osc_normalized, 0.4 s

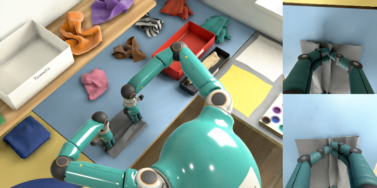R 454 -65 15, -4 0 -100, -100 0 4, 0, tips 0 -8 143, 12 8 144, -12 9 145. L 457 122 15, -2 -1 -100, 100 0 -2, 0, tips 0 8 143, 12 -8 144, -12 -7 144. Base. Camera -251 590 1614, 40 -41 -82, -75 -65 -4

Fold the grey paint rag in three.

[0.000, 0.000, 0.069, 0.000, 0.013, 0.001, 0.99, 0.000, 0.008, -0.002, 0.000, 0.000, 0.000, 0.000, 0.000, 0.000, 0.005, -0.001, 0.066, 0.005, 0.009, 0.007, 0.99, 0.000, 0.000, 0.000, 0.000, 0.000, 0.000, 0.000, 0.000, 0.000, 0.000, 0.000, 0.000]
